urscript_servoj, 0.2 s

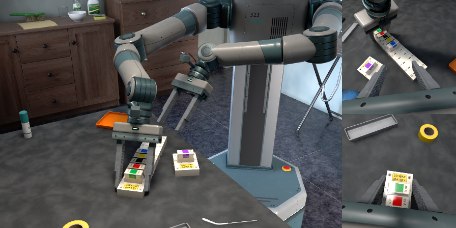R joints 77 43 -81 67 -115 61 33, 855 -409 20, 50 -4 -86, -7 -100 0, 70. L joints 88 -13 -98 84 -134 63 -107, 624 -336 89, 56 -43 -71, -61 -79 0, 72. Torso joints 603. Camera 1624 -192 614, -89 -13 -44, -13 99 -1
servoj([1.3524, 0.7434, -1.4111, 1.1758, -2.0056, 1.0582, 0.5777]) # right
rq_move(116) # right
servoj([1.5410, -0.2251, -1.7121, 1.4612, -2.3448, 1.0985, -1.8714]) # left
rq_move(113) # left
set_torso([0.603])

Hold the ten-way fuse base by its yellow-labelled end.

servoj([1.3454, 0.8036, -1.4297, 1.3608, -2.1435, 1.1794, 0.9469]) # right
rq_move(136) # right
